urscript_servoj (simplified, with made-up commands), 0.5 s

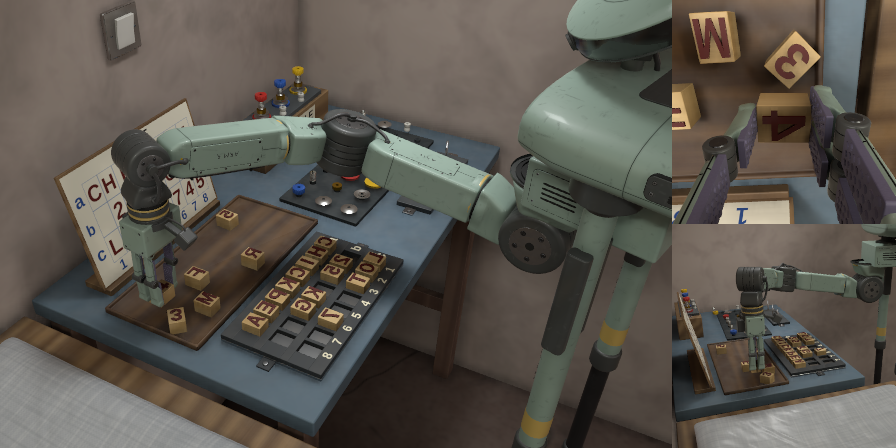R joints -10 100 -83 67 -84 100 -113, 672 439 79, 0 0 -100, -21 98 0, 35. Torso joints 573. Base. Camera -145 913 852, 54 -61 -58, -74 -68 2
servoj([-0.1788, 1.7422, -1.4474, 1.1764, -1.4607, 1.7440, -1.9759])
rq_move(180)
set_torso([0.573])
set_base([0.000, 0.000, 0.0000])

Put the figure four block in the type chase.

servoj([0.0349, 1.7653, -1.3831, 1.6775, -1.3547, 1.7333, -1.0403])
rq_move(194)
